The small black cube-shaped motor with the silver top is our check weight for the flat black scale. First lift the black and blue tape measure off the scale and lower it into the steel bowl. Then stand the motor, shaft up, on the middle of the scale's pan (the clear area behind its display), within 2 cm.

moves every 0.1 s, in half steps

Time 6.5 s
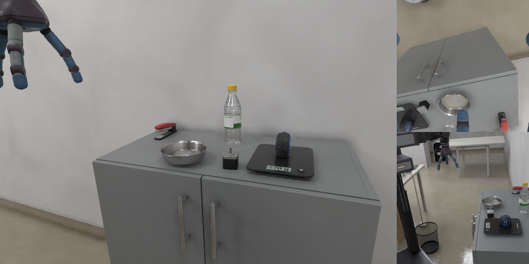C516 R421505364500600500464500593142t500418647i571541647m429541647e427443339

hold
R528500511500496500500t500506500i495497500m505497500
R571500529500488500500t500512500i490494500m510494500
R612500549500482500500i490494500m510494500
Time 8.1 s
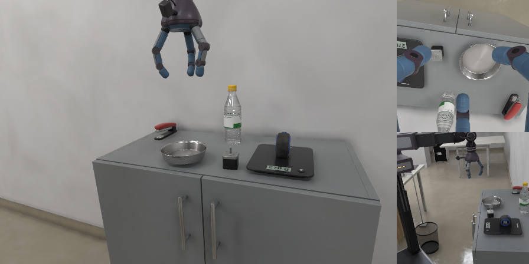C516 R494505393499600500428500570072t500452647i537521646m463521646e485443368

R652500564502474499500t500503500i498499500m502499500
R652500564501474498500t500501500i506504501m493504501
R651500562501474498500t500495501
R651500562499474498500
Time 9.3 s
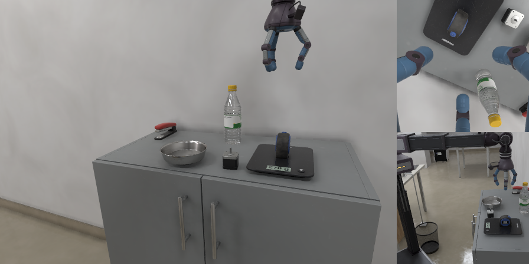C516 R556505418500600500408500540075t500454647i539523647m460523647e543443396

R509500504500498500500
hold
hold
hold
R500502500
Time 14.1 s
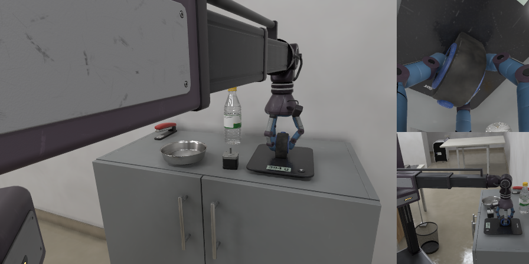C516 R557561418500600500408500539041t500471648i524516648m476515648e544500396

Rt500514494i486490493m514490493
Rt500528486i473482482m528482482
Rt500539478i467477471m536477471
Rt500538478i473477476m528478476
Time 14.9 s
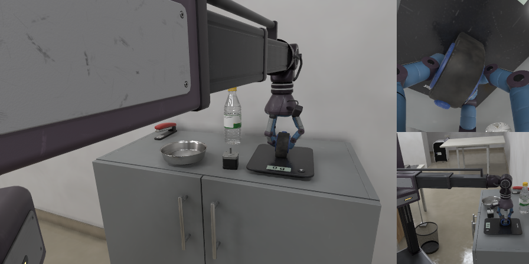C516 R557561418500600500408500539022t500471647i506513641m495513640e544500396

Rt500539478i489474486m510473486
hold
R499488498t500539477i491473486m508472486e499488498
R499472498e499472498
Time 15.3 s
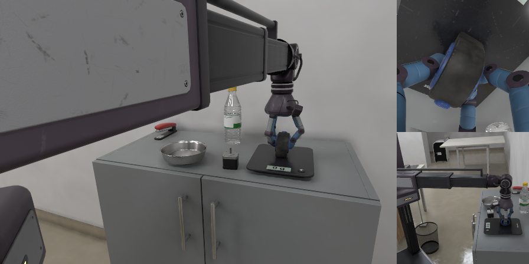C516 R557561418500600500408500539021t500471647i506512641m494512641e544500396

R500452500t500538479i479479479m520479479e499456498
R500436500e500444500
R500428500e500438500
R500432500e499436498
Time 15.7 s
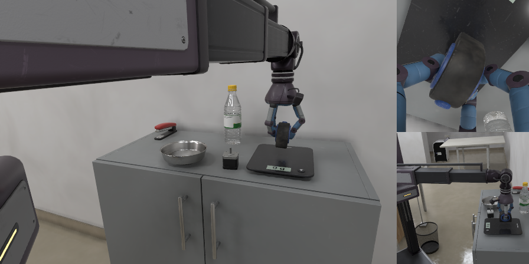C516 R557553418500600500408500539022t500472647i506513641m495513641e544492396

R500446500e499448498
Re499468498
hold
hold
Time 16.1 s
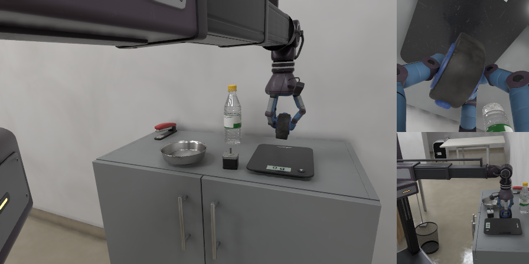C516 R557547418500600500408500539021t500472647i506513641m495513641e544486396

hold
R465500502
R429500506
R389500511
R365498514
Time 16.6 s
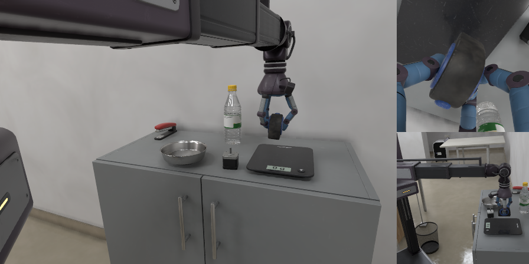C516 R549547419500600500408500539022t500472647i506513641m495513641e537486397

R353500518
R347500517
R345500518
R342500517
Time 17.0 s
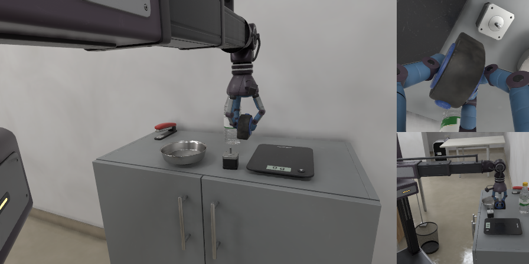C516 R527547422500600500408500539022t500472647i506513641m495513641e517486399

R342500517
R344500516
R345500518
R349500517
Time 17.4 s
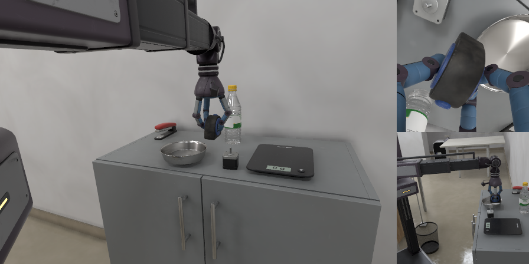C516 R503547425500600500408500539022t500472647i506513641m495513641e496486401

R363500515
R385500513
R423500508
hold
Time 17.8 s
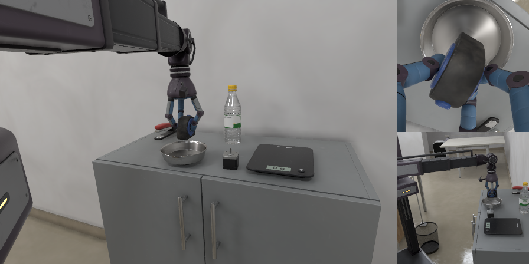C516 R484547428500600500408500539022t500472647i506513641m495513641e480486403

hold
hold
hold
hold
R500504500e499506498
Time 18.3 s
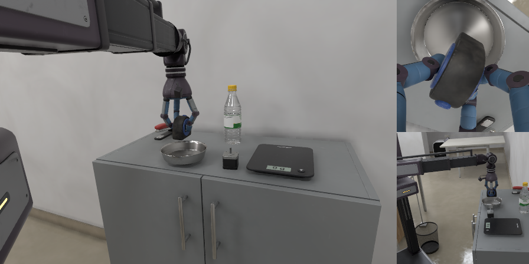C516 R482547428500600500408500539022t500472647i506513641m495513641e478486403

R500516500e499518498
R500536500e499534498
R500556500e499550498
R500568500e499560498
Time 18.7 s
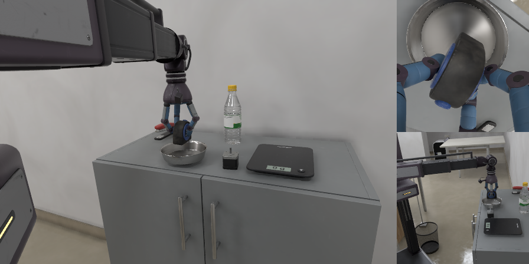C516 R482552428500600500408500539022t500472647i506513641m495513641e478489403

R500572500e499564498
R500568500e499564498
R499554498e499556498
hold
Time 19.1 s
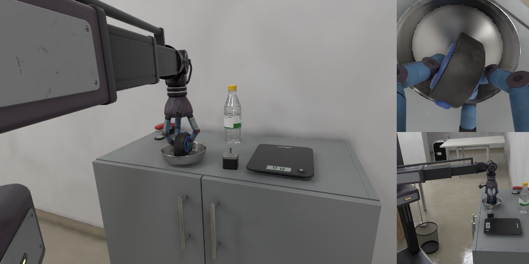C516 R482562428500600500408500539022t500472647i506513641m495513641e478499403

hold
hold
hold
R500502500t500533483i481481482m519481482
Rt500515495i492491494m508491494
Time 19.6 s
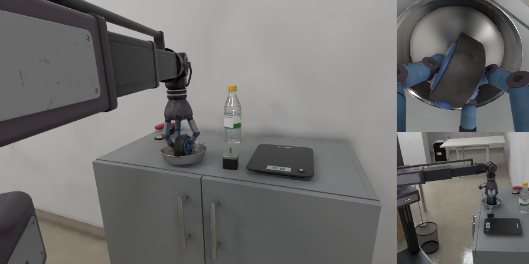C516 R482563428500600500408500539022t500472647i506513641m495513641e478501403

Rt500499500i500500501m500500501
Ri501500500m499500500
Rt500498500i501500500m499500500
R502500499t500498500i502500500m498500500
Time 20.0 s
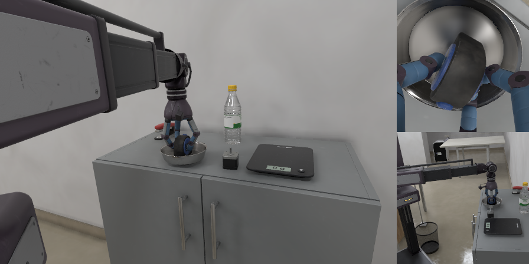C516 R482563428500600500408500538026t500469647i507515642m493515641e478501403

Rt500496499i505501500m495501500
Rt500490500i519507503m481507503
Rt500486500i530509504m470512504
Ri528507504m471507504
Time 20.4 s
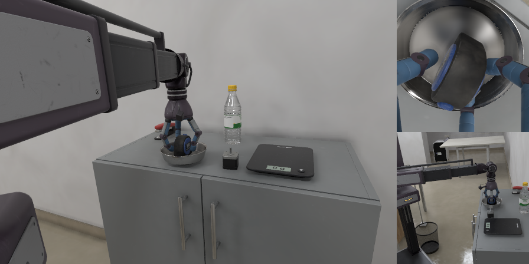C516 R482563428500600500408500539058t500458647i528521645m473522645e478501403

Rt500495500i516503502m484502502
Rt500501500i505500501
Rt500502500
Rt500501500
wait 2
R500496500
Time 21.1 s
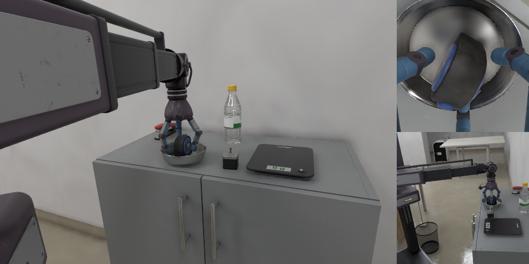C516 R482563428500600500408500539071t500456647i537522647m462522646e478501403

R500484500e500486500
R500466500e500468500
R500448500e500452500
R500432500e500440500
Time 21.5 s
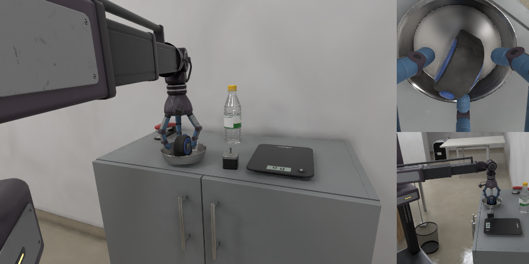C516 R482558428500600500408500539071t500456647i537522647m462522646e478498403

R500428500e500436500
R500432500e499436498
R500444500e499444498
hold
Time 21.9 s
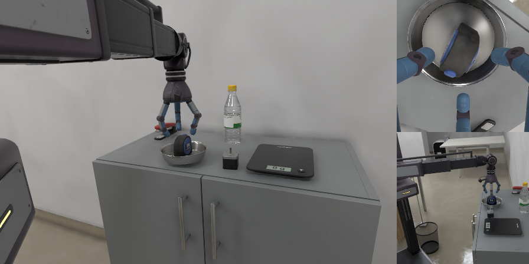C516 R482549428500600500408500539071t500456647i537522647m462522646e478488403

hold
hold
hold
R518500491500488500500
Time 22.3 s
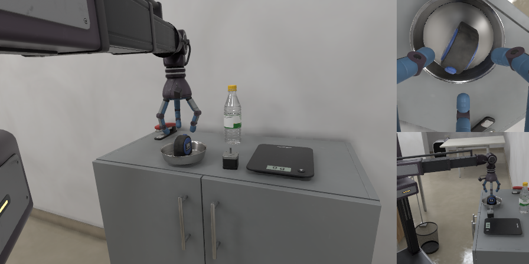C516 R482548428500600500408500538071t500456647i537522647m462522646e478486403

R537500483500476500500
R557500473500462500500
R568500468500454500500
R575500466500448500500
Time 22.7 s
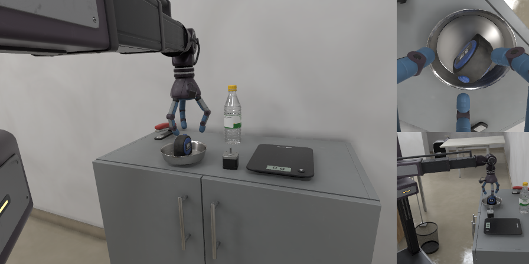C516 R490548424500600500402500521071t500456647i537522647m462522646e484486400

R579500465500446500500
R579500465500446500500
R579500465500446500500
R579500463500446500500
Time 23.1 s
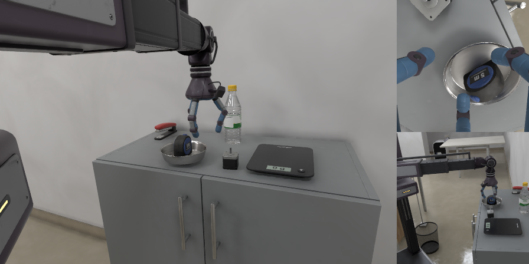C516 R502548418500600500400500492071t500456647i537522647m462522646e494486395

R579500463500446500500
R579500463500446500500
R577500465500446500500
R570500467500452500500
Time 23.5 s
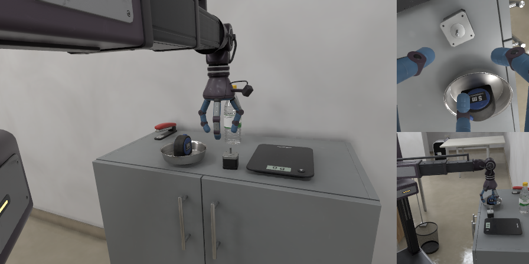C516 R514548413499600500406499465071t500456647i537522647m462522646e504486390

R559500473500460500500
R539500483499472498500
hold
R509500495
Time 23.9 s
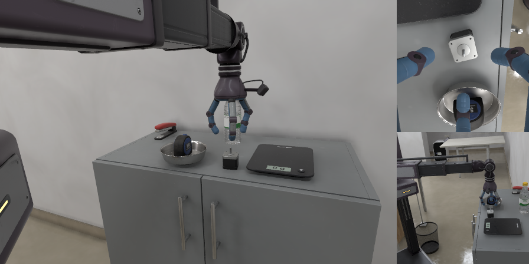C516 R520548410500600500413500451071t500456647i537522647m462522646e510486387

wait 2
R500500500
hold
R500508500e500510500
R500524500e501524498
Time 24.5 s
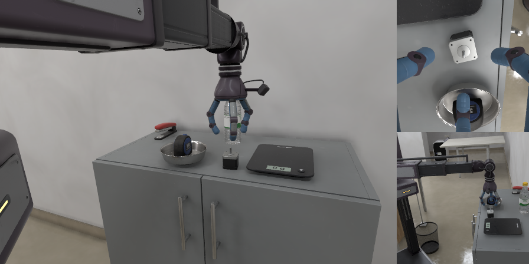C516 R520548410500600500413500451071t500456647i537522647m462522646e510486387

R500544500e501542498
R500564500e501556498
R500576500e501562498
R500578500e501564498
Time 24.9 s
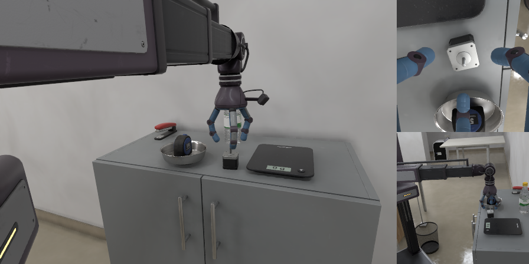C516 R520555410500600500413500451071t500456647i537522647m462522646e510493387

R500576500e501564498
R500574500e501564498
R500566500e501564498
R500548500e501548498
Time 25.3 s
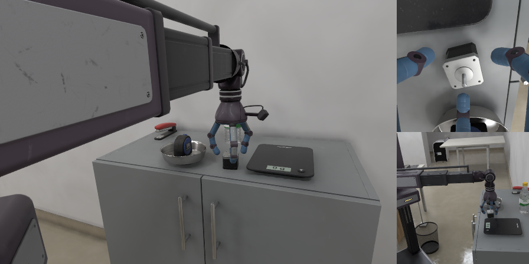C516 R520565410500600500413500451071t500456647i537522647m462522646e510503387

hold
hold
hold
hold
Rt500503500i497498500m502498501
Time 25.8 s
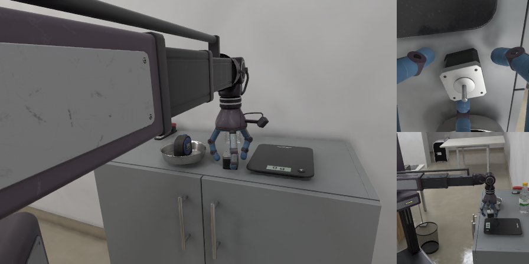C516 R520568410500600500413500451071t500456647i537522647m462522646e510507387

Rt500509500i492495500m507495501
Rt500512500i490493500m510494500
Rt500512500i490493500m511494500
Rt500512500i489494500m511494500
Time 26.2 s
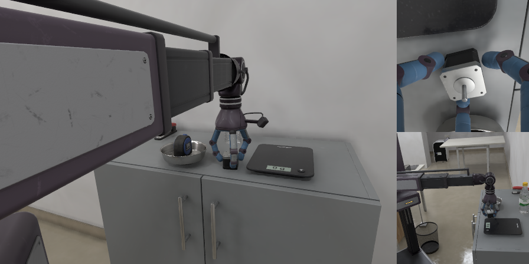C516 R520568410500600500413500451047t500469647i527515647m472516647e510507387

Rt500503500i498499500m502499500
Rt500510496i488493495m512493495
Rt500522489i473484484m527484484
Rt500534481i461477471m539477471
hold
Rm537477473
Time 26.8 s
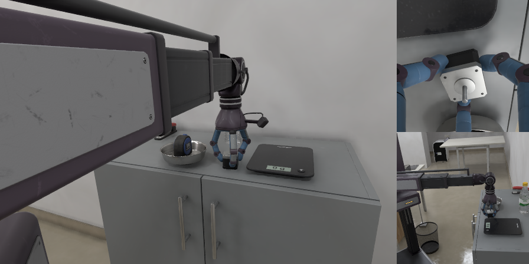C516 R520568410500600500413500451039t500473646i523514646m476515645e510507387

hold
Ri463477472
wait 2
R500498500
R500488500e501488498
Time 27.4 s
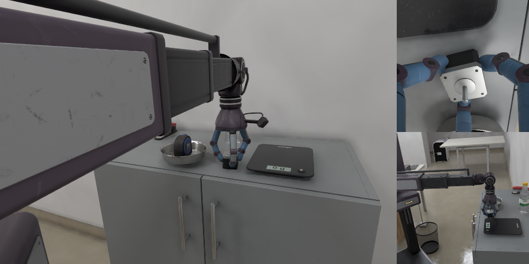C516 R520568410500600500413500451039t500473646i523514646m476515645e510507387

R500472500e501472498
R500454500e501456498
R500446500e501446498
R500448500i463476472m536476473e501450498
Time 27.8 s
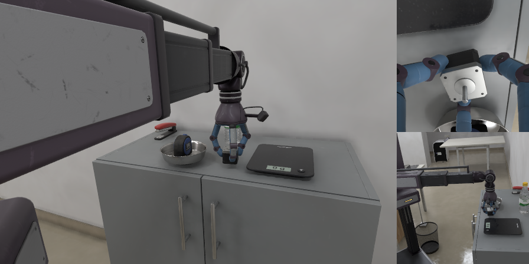C516 R520563410500600500413500451039t500473646i523514646m476515645e510502387

hold
hold
hold
hold
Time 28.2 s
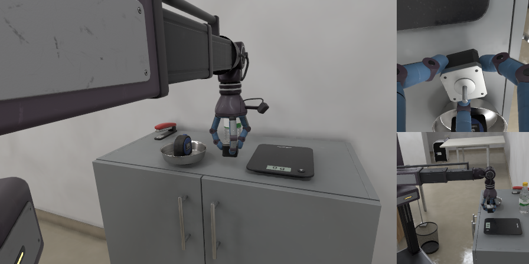C516 R520559410500600500413500451039t500473646i523514646m476515645e510498387

hold
R535498505
R570498513
R612498522
R637500527
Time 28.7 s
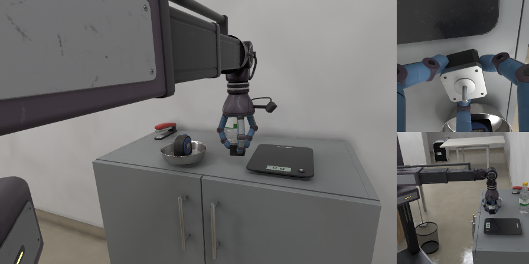C516 R527559411500600500413500451039t500473646i523514646m476515645e517497388

R650500529
R653500531i464476472m536475473
R639500528
R617500522
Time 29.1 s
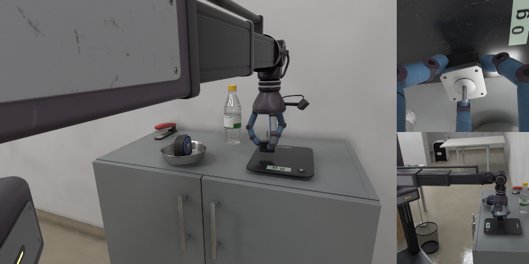C516 R550559415500600499413500451039t500473646i523514645m476515645e538497394

R579500515
hold
hold
hold
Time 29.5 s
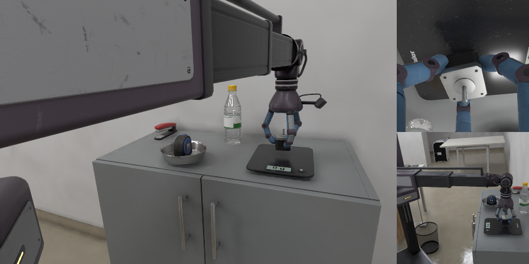C516 R560559417500600499413500451039t500473646i523514645m476515645e547497396

hold
hold
R500510500e499512498
R500522500e499526498
R500534500e499536498
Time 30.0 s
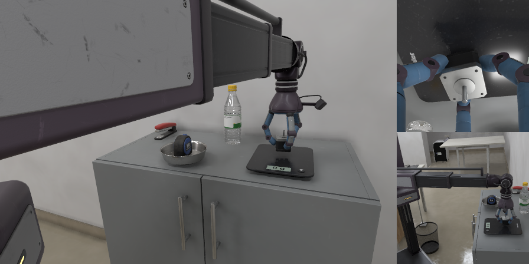C516 R560561417500600500413500451039t500473646i523514645m476515645e547498396

R500534500e499536498
hold
hold
Ri464475472m535475473
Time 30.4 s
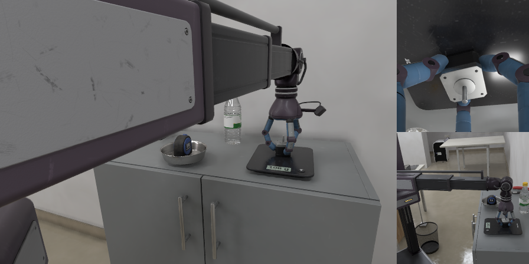C516 R560564417500600500413500451039t500473646i523514645m476515645e547503396

hold
hold
Rt500520491i476483486m523483487
Rt500504499i495497499m505497499
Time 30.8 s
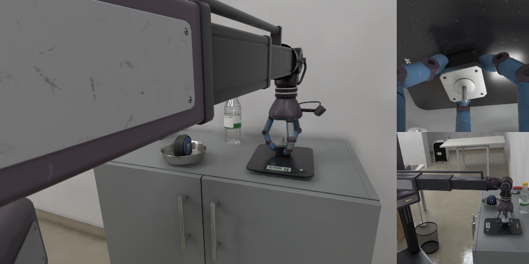C516 R560564417500600500413500451039t500472646i523514646m476515645e547503396

Rt500499500i501500500m499500500
R500502500t500499500i501501500m499501500
R500502500t500499500i501501500m499501500
Rt500498500i501501500m499501500
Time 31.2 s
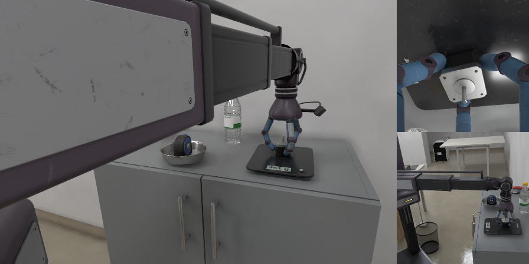C516 R560564417500600500413500451044t500470646i525516646m474516646e547503396

Rt500493500i507504500m493503500
Rt500485500i513507500m487507500
Rt500489500i511506500m490505500
Ri507503500
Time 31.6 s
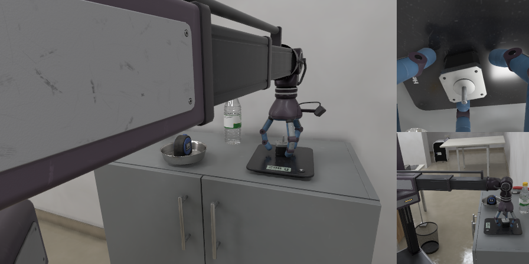C516 R560564417500600500413500451068t500457646i536521646m464521646e547503396

hold
Rm499500501
hold
hold
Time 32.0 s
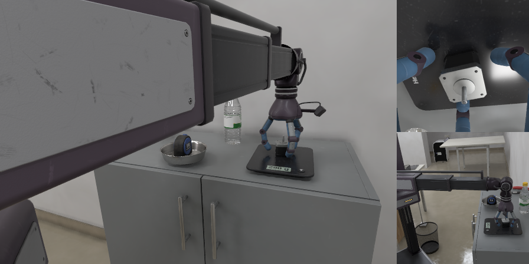C516 R560564417500600500413500451070t500457646i537521646m462522647e547503396

R500496500
R500488500e501488498
R500472500e501472498
R500454500e501458498
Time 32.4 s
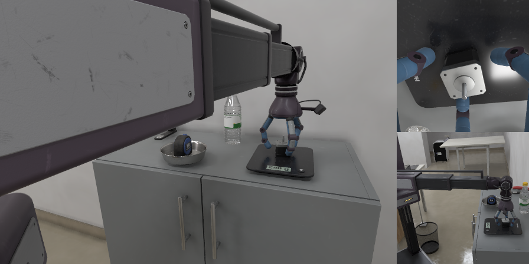C516 R560562417500600500413500451070t500457646i537521646m462522647e547502396

R500434500e501444498
R500424500e501438498
R500422500e501436498
R500422500e501436498
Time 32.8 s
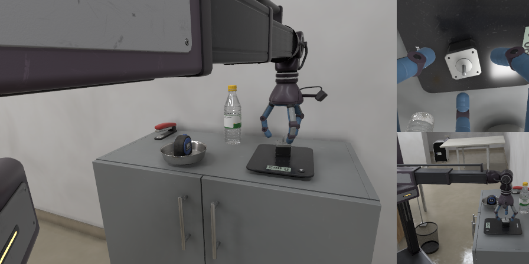C516 R560553417500600500413500451070t500457646i537521646m462522647e547493396

R500422500e501436498
R500424500e501436498
R500424500e501436498
R500428500e501436498
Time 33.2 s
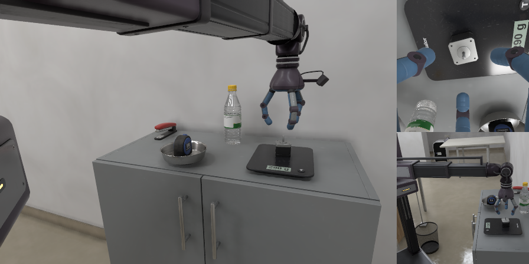C516 R560543417500600500413500451070t500457646i537521646m462522647e547483396

R500440500e501440498
hold
hold
hold
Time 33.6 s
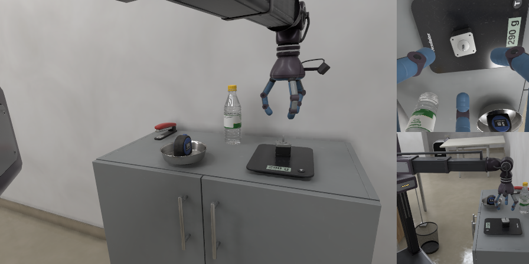C516 R560537417500600500413500451070t500457646i537521646m462522647e547475396

R500498500
hold
hold
hold
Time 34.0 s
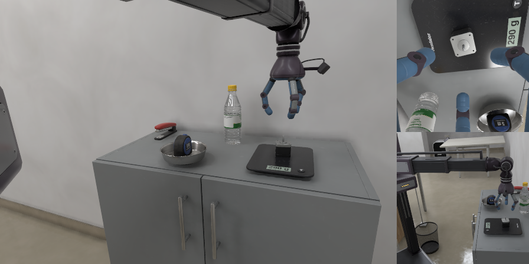C516 R560537417500600500413500451070t500457646i537521646m462522647e547475396

hold
hold
hold
hold
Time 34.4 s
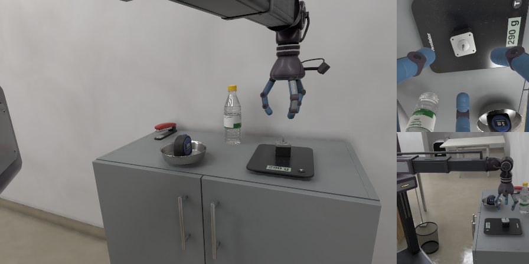C516 R560537417500600500413500451070t500457646i537521646m462522647e547475396

done
